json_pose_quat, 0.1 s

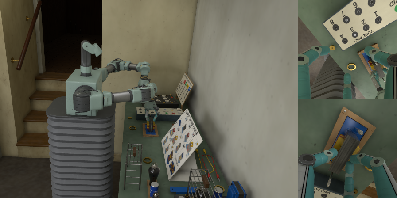R 450 209 947, 4 -4 -100, -100 2 -4, 22, tips 0 -32 147, 9 9 143, -7 10 143. L 399 403 1049, 0 0 -100, 100 0 0, 81, tips 0 48 146, 42 -25 146, -42 -24 147. Base. Camera 288 -1503 1779, 8 93 -36, 100 -5 8
{"right": {"position": [0.450, 0.209, 0.947], "rotation": [0.001, -0.701, 0.713, -0.026], "gripper": 0.022, "thumb": [0.000, -0.032, 0.147], "index": [0.009, 0.009, 0.143], "middle": [-0.007, 0.010, 0.143]}, "left": {"position": [0.399, 0.403, 1.049], "rotation": [0.000, 0.708, 0.706, 0.000], "gripper": 0.081, "thumb": [0.000, 0.048, 0.146], "index": [0.042, -0.025, 0.146], "middle": [-0.042, -0.024, 0.147]}, "base": [0.000, 0.000, 0.000]}

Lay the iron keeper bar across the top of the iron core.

{"right": {"position": [0.455, 0.189, 0.979], "rotation": [-0.001, -0.682, 0.731, -0.026], "gripper": 0.031, "thumb": [0.000, -0.037, 0.147], "index": [0.017, 0.013, 0.144], "middle": [-0.016, 0.013, 0.144]}, "left": {"gripper": 0.080, "index": [0.042, -0.024, 0.146]}}
